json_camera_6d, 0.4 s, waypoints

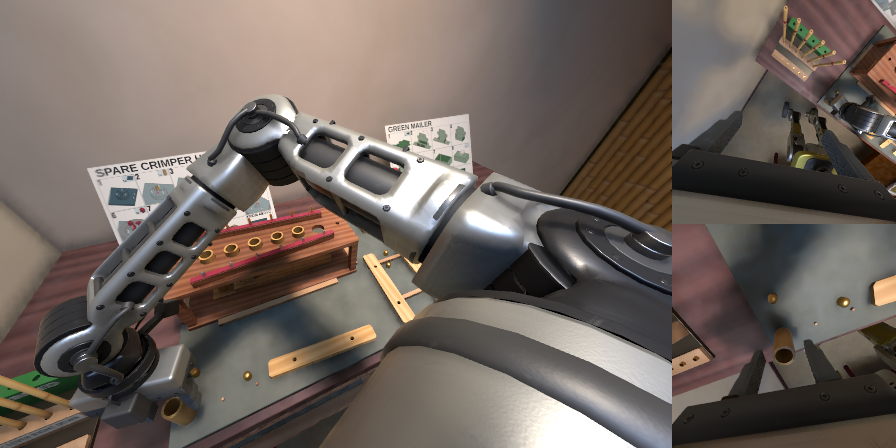R -259 286 354, 3 82 56, 97 -15 17, 55. L -440 93 -4, 0 76 65, 70 -46 55, 110. Base. Head -46 40. Camera 522, 0 -76 -64
{"right": {"position": [-0.259, 0.286, 0.354], "rotation": [-0.228, -0.545, 0.807, 0.973, -0.150, 0.175], "gripper": 0.055}, "left": {"position": [-0.440, 0.093, -0.004], "rotation": [-0.717, -0.451, 0.532, 0.698, -0.462, 0.548], "gripper": 0.110}, "base": [0.000, 0.000, 0.000], "head": [-0.800, 0.700]}

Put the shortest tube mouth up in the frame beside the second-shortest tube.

{"right": {"position": [-0.259, 0.286, 0.353], "rotation": [-0.243, -0.543, 0.804, 0.970, -0.158, 0.187], "gripper": 0.018}, "left": {"position": [-0.440, 0.092, -0.004], "rotation": [-0.717, -0.451, 0.532, 0.698, -0.462, 0.548], "gripper": 0.110}, "base": [0.000, 0.000, -0.001], "head": [-0.798, 0.700]}
